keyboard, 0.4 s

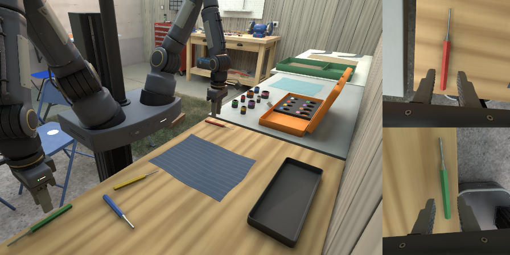R -354 432 401, -1 100 0, -81 0 59, 32. L 121 430 943, 0 100 0, -56 0 -83, 32. Base. Camera 1293, 1 47 88, 100 -2 0

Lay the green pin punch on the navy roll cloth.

R> d1 f27
